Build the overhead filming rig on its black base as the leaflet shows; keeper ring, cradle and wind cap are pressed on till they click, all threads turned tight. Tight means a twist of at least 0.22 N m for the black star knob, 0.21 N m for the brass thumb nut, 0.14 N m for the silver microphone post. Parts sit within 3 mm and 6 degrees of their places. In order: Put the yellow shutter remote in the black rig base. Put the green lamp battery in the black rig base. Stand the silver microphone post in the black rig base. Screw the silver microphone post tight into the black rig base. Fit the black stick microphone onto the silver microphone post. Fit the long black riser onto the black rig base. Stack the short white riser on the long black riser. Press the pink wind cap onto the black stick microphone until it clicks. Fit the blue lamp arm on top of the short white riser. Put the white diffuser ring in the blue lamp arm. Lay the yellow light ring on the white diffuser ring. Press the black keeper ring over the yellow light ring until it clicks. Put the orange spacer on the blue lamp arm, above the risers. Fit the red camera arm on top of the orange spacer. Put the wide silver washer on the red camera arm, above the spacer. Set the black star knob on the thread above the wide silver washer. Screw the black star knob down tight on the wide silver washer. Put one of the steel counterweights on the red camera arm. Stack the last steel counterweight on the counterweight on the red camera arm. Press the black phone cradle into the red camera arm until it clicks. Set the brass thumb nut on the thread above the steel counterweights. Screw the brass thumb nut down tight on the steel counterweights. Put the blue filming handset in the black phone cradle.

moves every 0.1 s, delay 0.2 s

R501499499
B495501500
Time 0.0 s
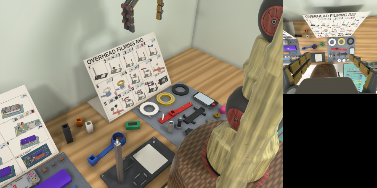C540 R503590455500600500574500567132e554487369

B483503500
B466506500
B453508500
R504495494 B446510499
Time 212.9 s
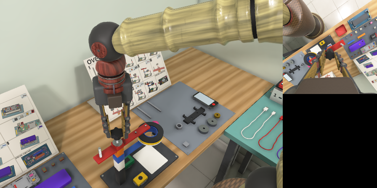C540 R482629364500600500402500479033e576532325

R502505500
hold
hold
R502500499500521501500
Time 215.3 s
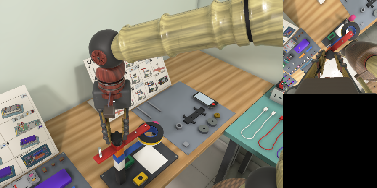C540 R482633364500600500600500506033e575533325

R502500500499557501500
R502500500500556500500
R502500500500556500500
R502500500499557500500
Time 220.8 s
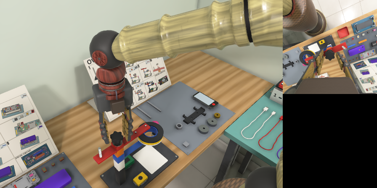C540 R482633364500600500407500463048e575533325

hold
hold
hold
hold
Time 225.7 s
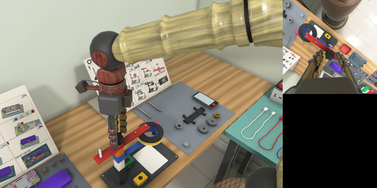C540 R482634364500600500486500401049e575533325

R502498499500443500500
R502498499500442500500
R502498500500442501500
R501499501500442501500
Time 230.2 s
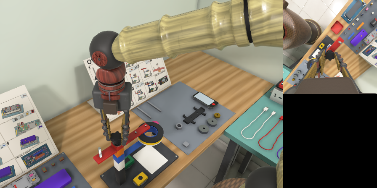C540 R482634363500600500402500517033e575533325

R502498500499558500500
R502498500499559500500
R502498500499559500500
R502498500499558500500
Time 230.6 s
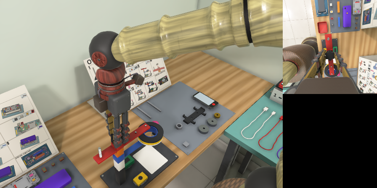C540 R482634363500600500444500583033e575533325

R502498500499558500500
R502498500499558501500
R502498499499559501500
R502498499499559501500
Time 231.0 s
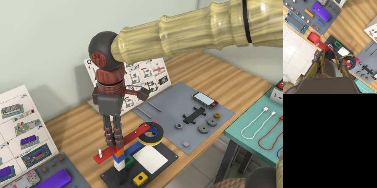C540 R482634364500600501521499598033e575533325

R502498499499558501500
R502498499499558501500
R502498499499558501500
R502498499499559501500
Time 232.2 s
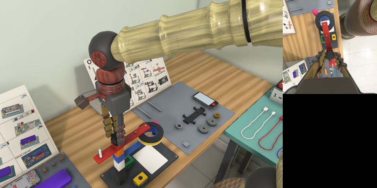C540 R482634364501600500557500418033e575533326

R501498499500529501500
hold
R501498499500501501500
hold
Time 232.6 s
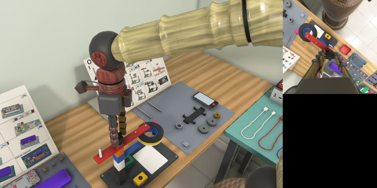C540 R482634364501600500485500401033e575533326

R501498499500500501515
hold
hold
hold
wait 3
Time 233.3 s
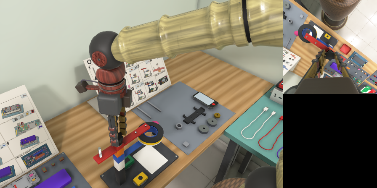C540 R482634364501600500484500401033e575533326

hold
R501499501
hold
R501499500500498500500
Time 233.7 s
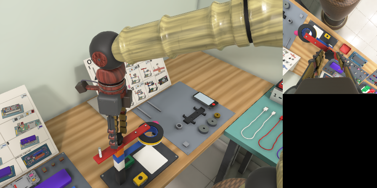C540 R482634363500600500484500401048e575533325

R502498500500482500500
R502498500500461500500
R502498500500446501500
R501499500500442501500
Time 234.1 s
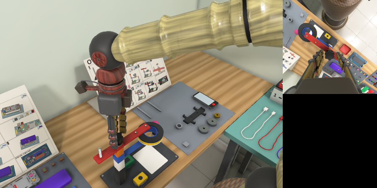C540 R482634363500600500486500401049e575533325

R501499500501442500500
R501498500501442500500
R502498500500442500500
R502498500500442500500
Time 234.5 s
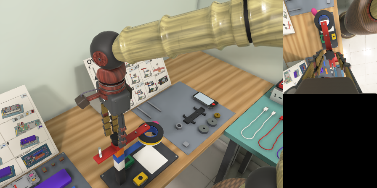C540 R482634363500600500556500417048e575533325

R502499500500442500500
R501499500500442501500
R501498500500442501500
R502498500501442500500
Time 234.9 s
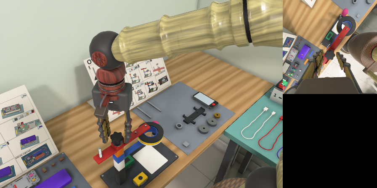C540 R482634363500600500598500482049e575533325

R502498500501442500500
R501499500501442500500
R501499500500442500500
R502498500500441500500
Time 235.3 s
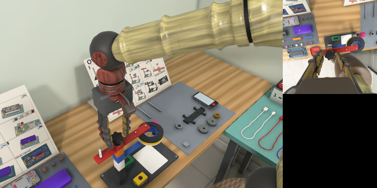C540 R482634363500600500575500567048e575533325

R502498500500442500500
R501498500501442501500
R501499500501442501500
R502499500500442500500
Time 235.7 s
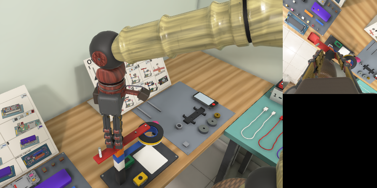C540 R482634364500600500503500600049e575533325

R502498500500442500500
R501498500500442500500
R501498500501442501500
R502499499501442500500
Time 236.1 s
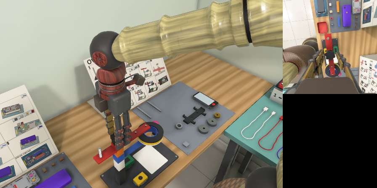C540 R482634364500600500430500572049e575533326

R502499499501442500500
R501498500500443500500
R501498500500460501500
R501498500500482501500
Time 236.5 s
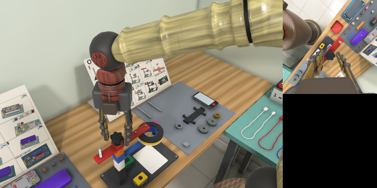C540 R482634363500600500400500510049e575533325

R502499500500496500500
hold
hold
R501498500500501500478
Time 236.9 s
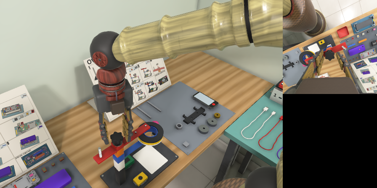C540 R482634363500600500407500464049e575533325

hold
hold
hold
hold
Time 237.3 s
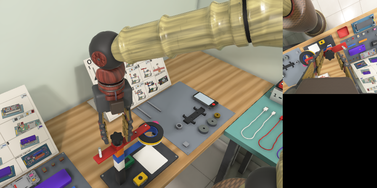C540 R482634364500600500407500465049e575533326

hold
hold
hold
hold
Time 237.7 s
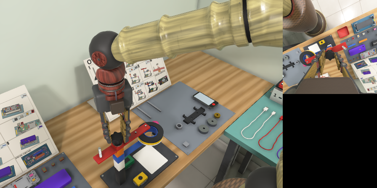C540 R482634364500600500406500465034e575533326

R501499500500500501490
R501499500500508501500
R501499500500528500500
R501499500500548501500
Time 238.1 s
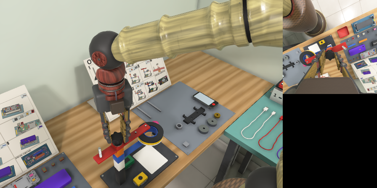C540 R482634364500600500406500465034e575533326

R501499500500557501500
R501499500500558500500
R501499500500558500500
R502499500500558501500
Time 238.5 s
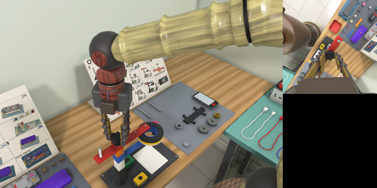C540 R482634364500600500404500528033e575533326

R502499500499558501500
R502499500499558500500
R502499500499558500500
R502499500499558501500
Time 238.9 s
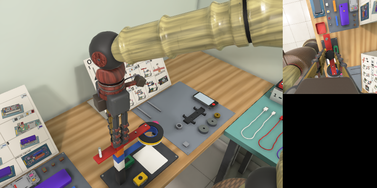C540 R482634364500600500453500588033e575533325

R502499500499558501500
R502499500499559500500
R502499499499559500500
R502499499499558501500
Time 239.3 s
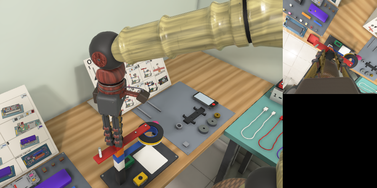C540 R482634364500600500531500595033e575533325

R502499499499558501500
R502499499499558500500
R502499499499558501500
R502499499499558501500
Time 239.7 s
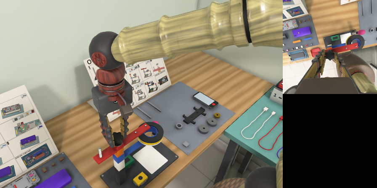C540 R482634364500600500590500543033e575533325

R502499499499558501500
R502499499499558501500
R502499499499558501500
R502499499499558501500
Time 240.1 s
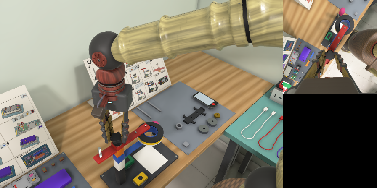C540 R482634364500600500594500465033e575533325

R501499499499558501500
R501499499499558501500
R501499499499559501500
R501499499499550501500
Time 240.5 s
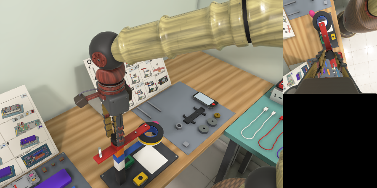C540 R482634364500600500540500408033e575533325

R501499499500529501500
R501499499500510501500
hold
hold
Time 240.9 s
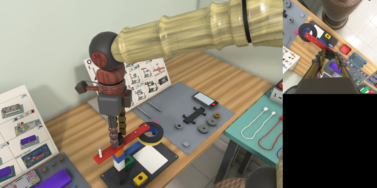C540 R482634364500600500486500401033e575533326

R501499499500500501515
hold
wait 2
R502498500
hold
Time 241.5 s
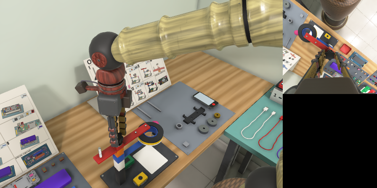C540 R482634363500600500485500401038e575533325

R502498501500491500500
R501498500500471500500
R501498500500452500500
R501498500500443500500
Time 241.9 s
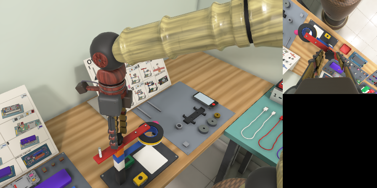C540 R482634363500600500488500401049e575533325

R502498500500442500500
R502499500500442500500
R502499500500442501500
R501499500500442501500
